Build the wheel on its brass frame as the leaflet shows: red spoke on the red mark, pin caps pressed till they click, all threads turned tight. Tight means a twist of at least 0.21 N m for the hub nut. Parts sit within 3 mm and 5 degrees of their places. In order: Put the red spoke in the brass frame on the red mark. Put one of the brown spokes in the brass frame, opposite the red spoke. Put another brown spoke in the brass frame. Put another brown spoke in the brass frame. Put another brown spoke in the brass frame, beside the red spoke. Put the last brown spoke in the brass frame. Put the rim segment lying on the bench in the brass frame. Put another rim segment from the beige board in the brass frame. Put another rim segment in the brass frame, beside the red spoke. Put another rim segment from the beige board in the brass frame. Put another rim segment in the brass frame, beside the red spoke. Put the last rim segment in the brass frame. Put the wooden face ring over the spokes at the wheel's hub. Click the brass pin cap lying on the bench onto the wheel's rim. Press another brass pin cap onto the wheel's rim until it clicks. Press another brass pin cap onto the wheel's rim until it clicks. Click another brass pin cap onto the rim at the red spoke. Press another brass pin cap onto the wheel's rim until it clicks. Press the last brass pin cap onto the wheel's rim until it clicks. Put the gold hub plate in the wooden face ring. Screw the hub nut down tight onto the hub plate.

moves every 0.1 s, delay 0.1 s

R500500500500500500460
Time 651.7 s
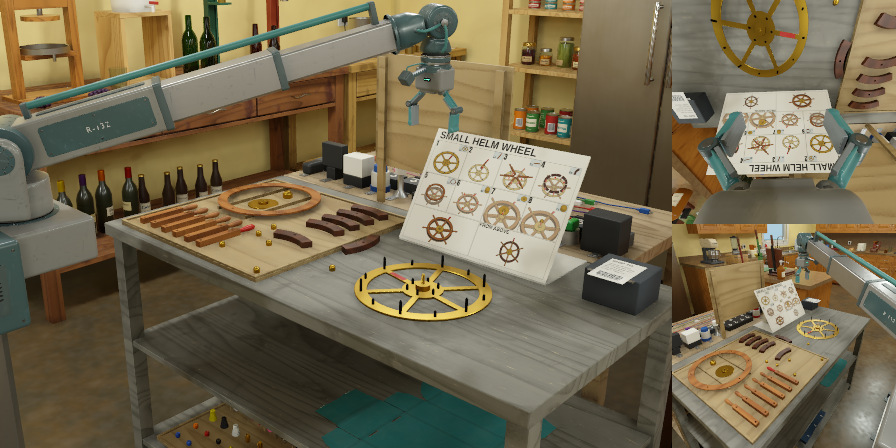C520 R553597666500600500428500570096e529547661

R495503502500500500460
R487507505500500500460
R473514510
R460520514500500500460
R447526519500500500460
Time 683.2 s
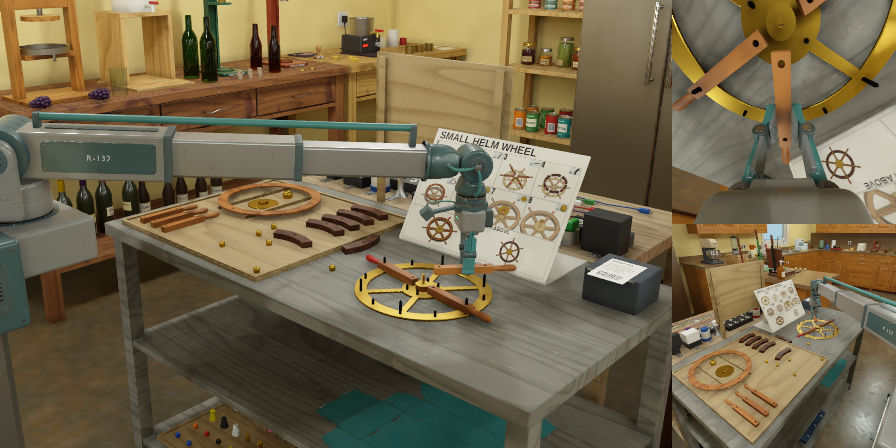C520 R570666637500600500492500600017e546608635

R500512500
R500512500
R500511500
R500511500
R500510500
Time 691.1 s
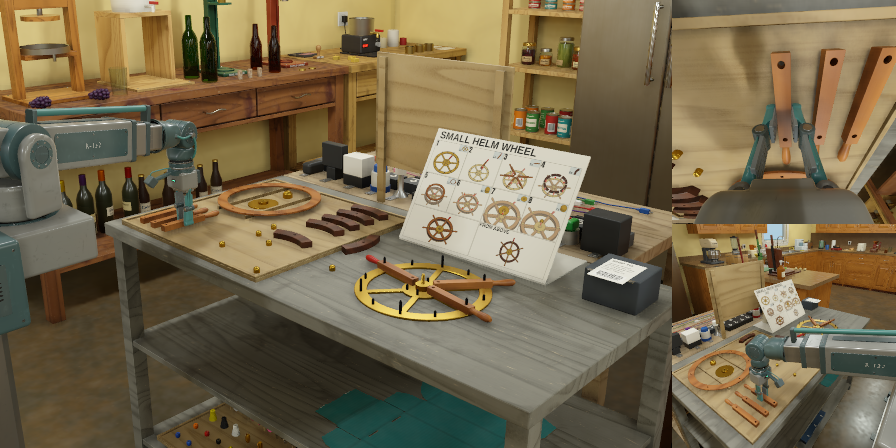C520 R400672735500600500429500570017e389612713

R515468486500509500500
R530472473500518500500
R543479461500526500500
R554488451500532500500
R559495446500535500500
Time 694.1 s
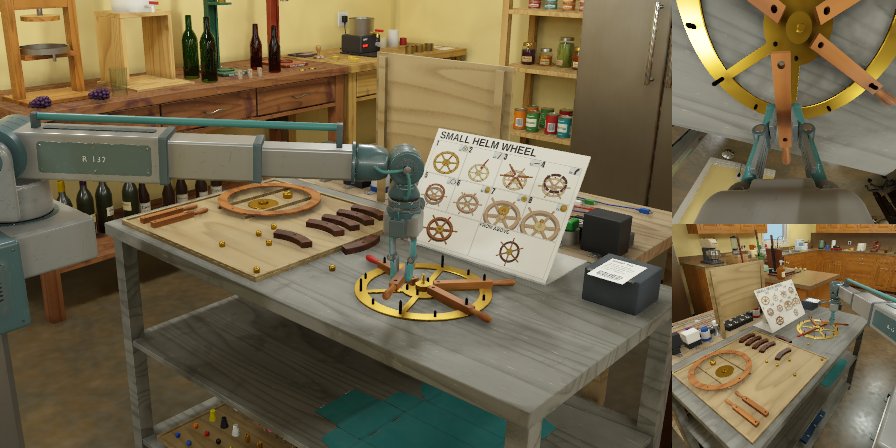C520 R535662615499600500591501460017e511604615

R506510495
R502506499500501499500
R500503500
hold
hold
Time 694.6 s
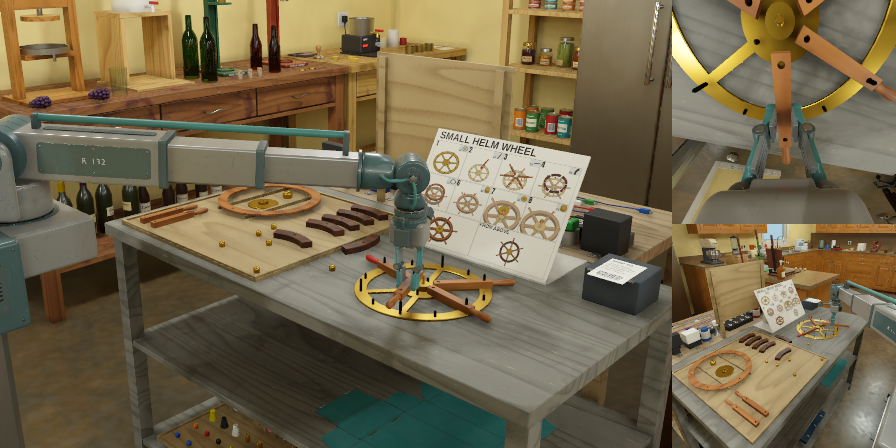C520 R537665614500600500590500457017e512607615

hold
R500502501
R501504501
R501507501
R500509501
R500510500
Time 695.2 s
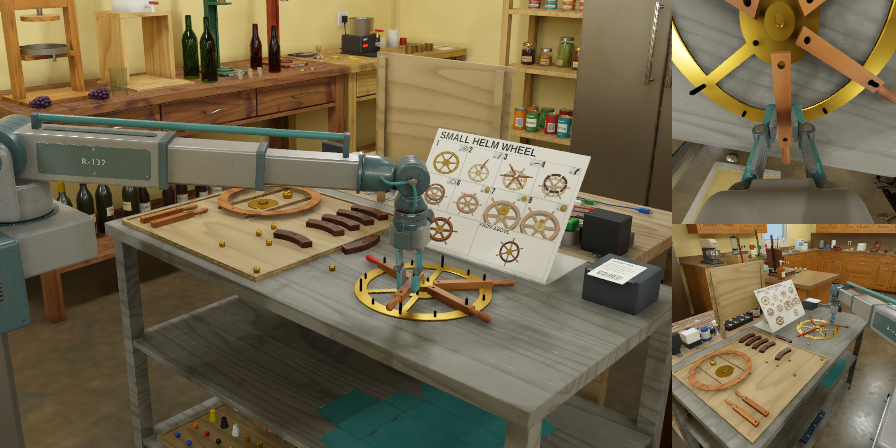C520 R537667614500600500590500457017e512608615

R500510500
R500511500
R500511500
R500511500
R500511500
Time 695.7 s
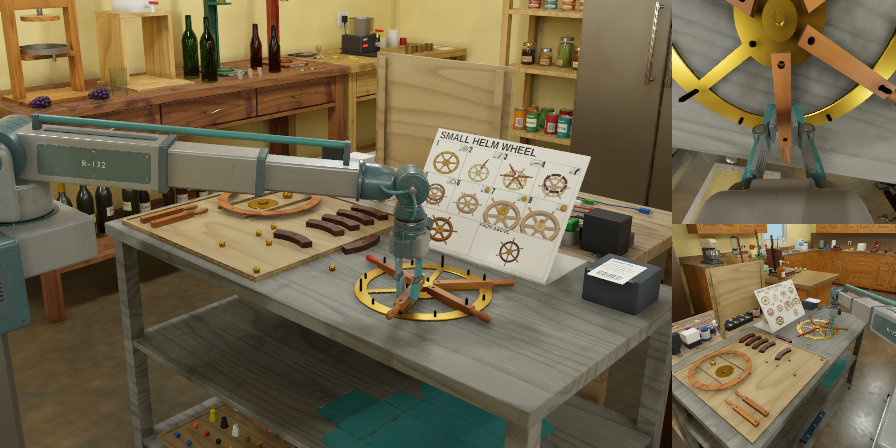C520 R537671614500600500590500457017e512612615

R500509500
R500507500
R500504500
hold
hold
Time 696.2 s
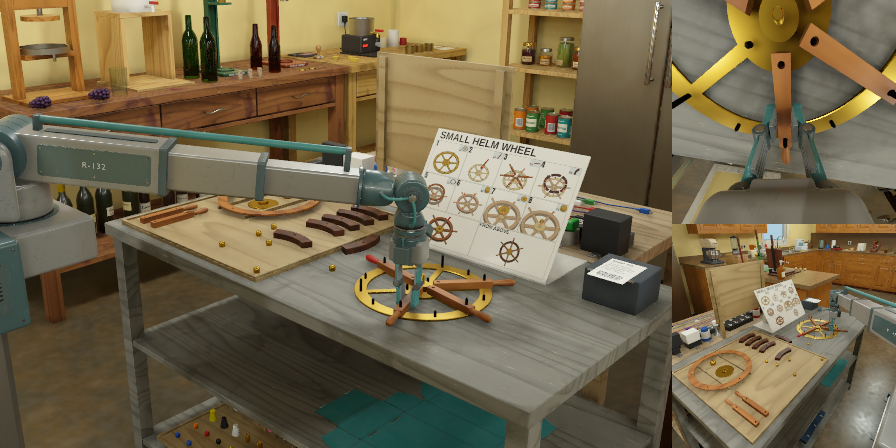C520 R537675614500600500590500457017e512615615

R500500500500500500513
hold
hold
hold
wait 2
R500499500
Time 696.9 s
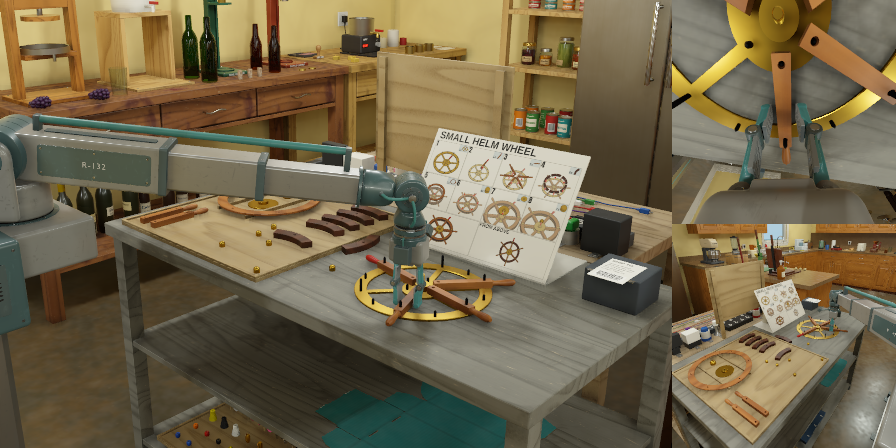C520 R537675614500600500590500457030e512615615

R500491500
R499481501
R495471505500497500500
R487467511500493500500
R473472524500485500500
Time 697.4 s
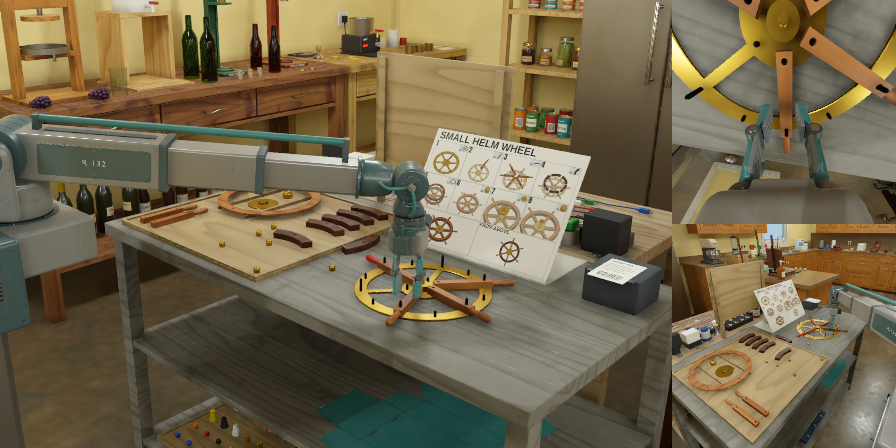C520 R536668615500600500591500458030e511610615

R459480537500478500500
R448490548500471500500
R442495554500467500500
R439498556500465501500
R438500556500465501500
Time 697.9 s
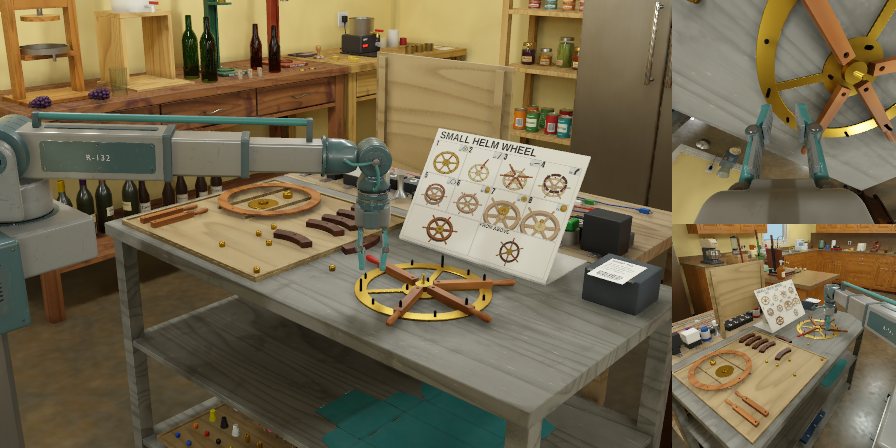C520 R517661633501600500600499495030e494603629

R438500556500465501500
R437500557501465500500
R437500557501465500500
R438500557501466500500
R438500557500466501500
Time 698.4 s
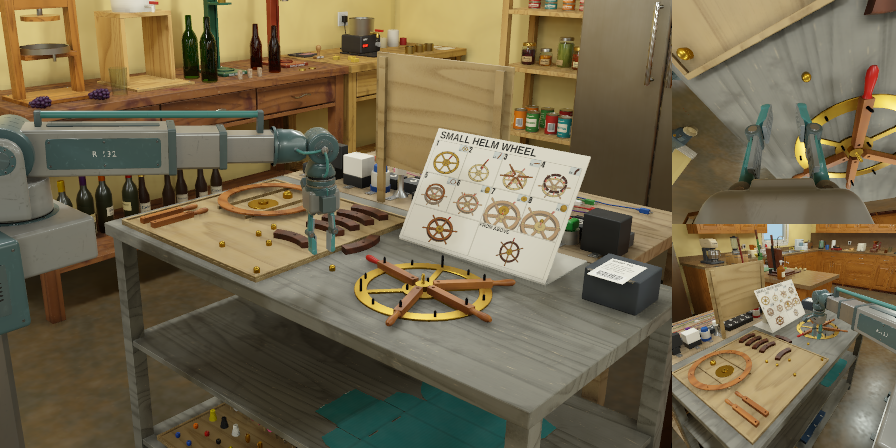C520 R487661659501600500587500550030e462603653

R438500557500465501500
R438500557500465501500
R438500556501465501500
R438500556501465501500
R438500557501465500500
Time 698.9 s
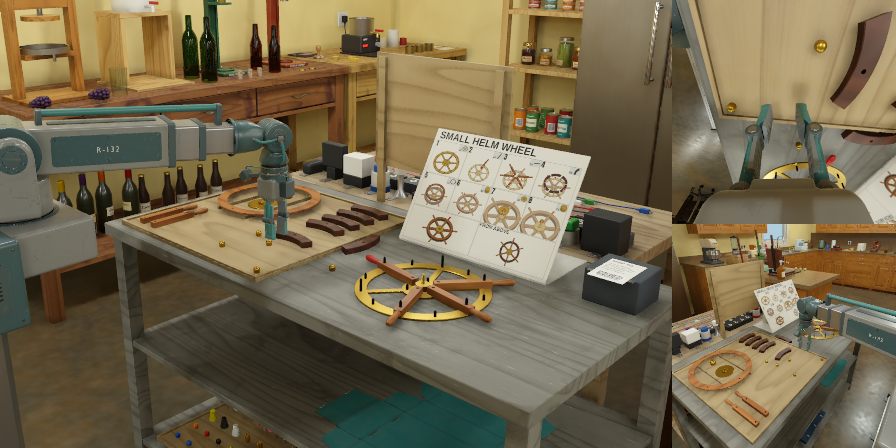C520 R462661681500600499554500584030e442603668

R438500557500465500500
R438500557500465500500
R438501557500465501500
R438501557501465501500
R438500558501466501500
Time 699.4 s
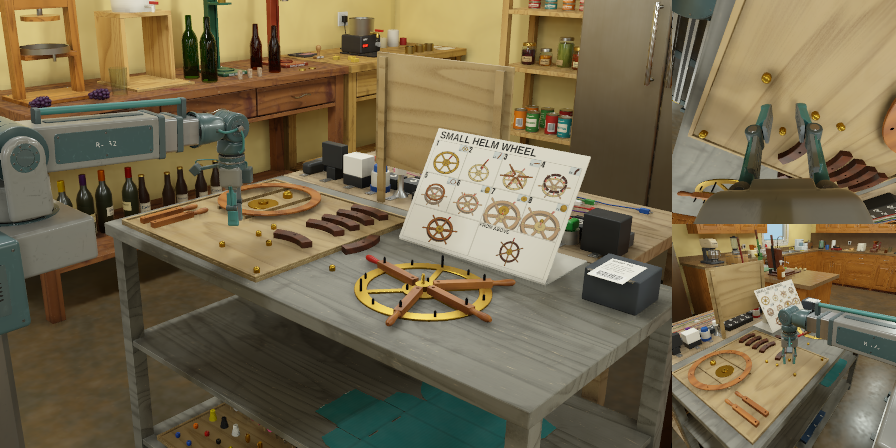C520 R435661705501600499504501600030e419603687

R438500558501466501500
R438500557501466501500
R440501556500466501500
R446501550500469501500
R453502544500474501500
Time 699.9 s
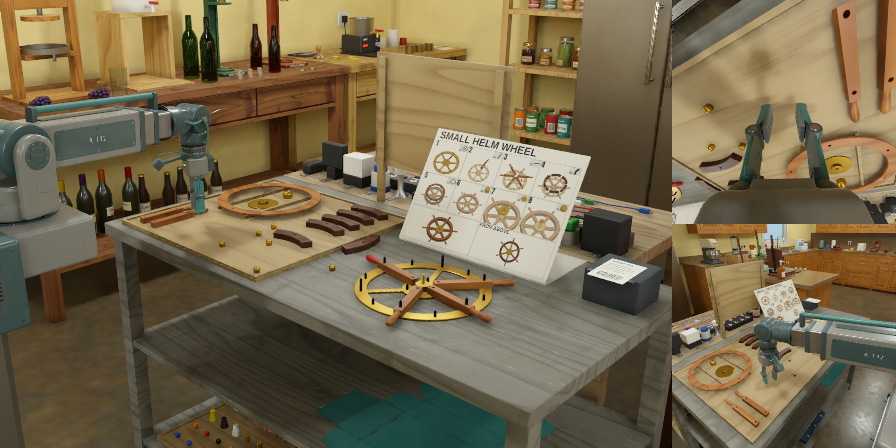C520 R408661729501600499455501589030e397603706

R462504536501479501500
R469507530501483501500
R477512523501487501500
R483515517500490501500
R490514510500494500500
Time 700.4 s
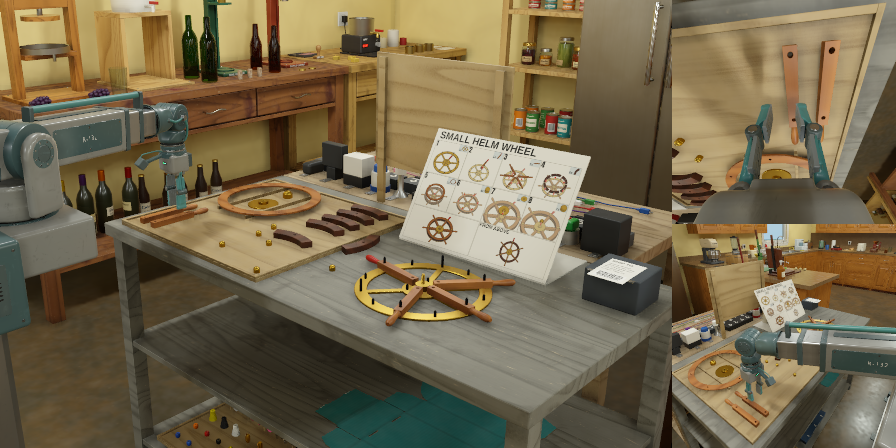C520 R393664743500600500431500573030e384605719

R495511505
hold
R500504500
hold
hold
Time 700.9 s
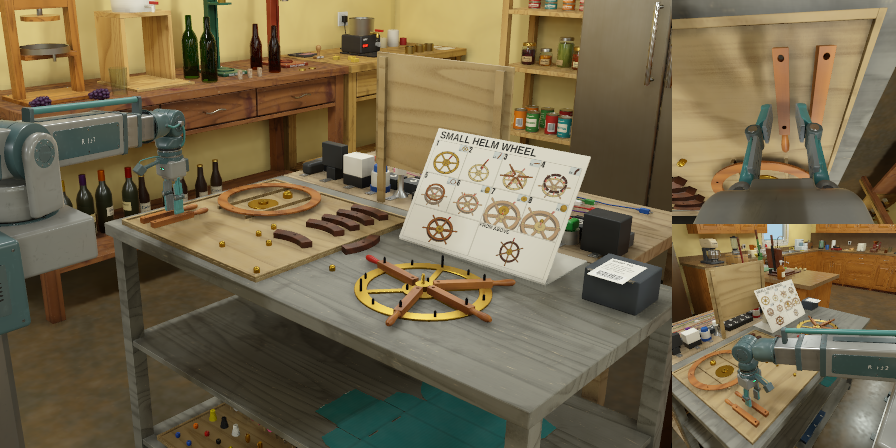C520 R391668745501600500429500570030e382608722

hold
R500505499
R500510499
R500514499
R500513499
R500510500
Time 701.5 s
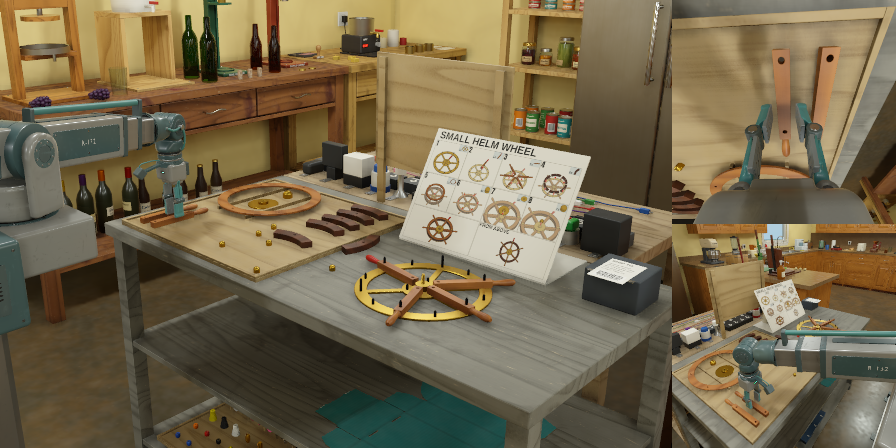C520 R391671744500600500429500570030e382612721

R500506500
R500503500
hold
R500500500500500500478
R500500500
